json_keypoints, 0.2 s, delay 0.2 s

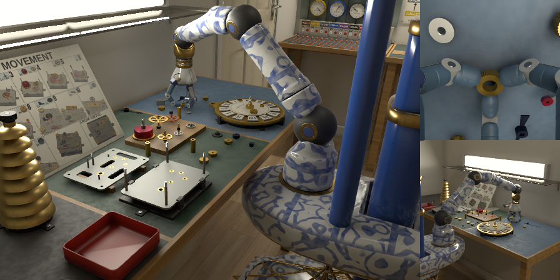R 579 -173 785, 2 1 -100, 94 -35 1, 21, tips 0 -19 132, 16 9 132, -16 9 132. Base. Camera -139 982 1269, 42 -81 -41, -88 -47 2
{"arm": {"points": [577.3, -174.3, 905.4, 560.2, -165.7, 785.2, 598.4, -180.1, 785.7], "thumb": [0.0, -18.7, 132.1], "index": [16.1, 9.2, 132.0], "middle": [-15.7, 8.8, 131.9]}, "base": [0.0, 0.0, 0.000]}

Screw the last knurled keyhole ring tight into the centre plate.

{"arm": {"points": [495.9, -204.2, 946.4, 485.4, -196.7, 826.4, 508.4, -207.6, 826.4], "thumb": [0.0, -13.2, 129.6], "index": [8.6, 4.6, 127.5], "middle": [-9.2, 5.3, 127.9]}, "base": [0.0, -0.1, 0.000]}
